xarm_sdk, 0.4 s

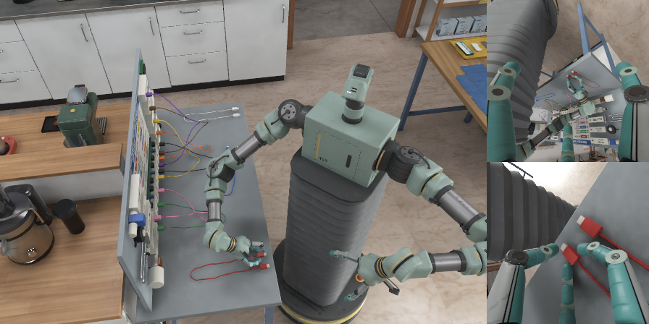R 383 -133 21, -53 47 -71, 53 -47 -71, 32, tips 0 -24 146, 21 12 146, -21 12 147. L 383 231 285, -2 -53 -85, 88 39 -27, 142, tips 0 82 147, 71 -41 147, -71 -41 147. Base. Camera 1040 354 1491, -52 -43 -74, -61 79 -4
right.set_servo_cartesian([383.1, -132.7, 21.5, -135.0, -0.2, 48.2])
right.set_gripper_position(194)
right.move_thumb(0.0, -24.0, 146.3)
right.move_index(21.3, 12.2, 146.4)
right.move_middle(-21.2, 11.6, 146.8)
left.set_servo_cartesian([383.0, 231.2, 285.4, -162.4, 27.2, 122.2])
left.set_gripper_position(850)
left.move_thumb(0.0, 82.0, 146.6)
left.move_index(71.1, -41.0, 146.5)
left.move_middle(-71.1, -41.0, 146.5)
base.move(0.0, 0.0, 0.0)

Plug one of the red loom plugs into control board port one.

right.set_servo_cartesian([383.0, -133.0, 17.7, -135.1, -0.1, 48.1])
right.set_gripper_position(173)
right.move_thumb(0.0, -21.0, 146.3)
right.move_index(17.9, 11.3, 146.8)
right.move_middle(-17.2, 10.8, 147.0)
left.set_servo_cartesian([382.9, 231.3, 285.5, -162.3, 27.2, 122.2])
base.move(0.1, 0.1, 0.0)
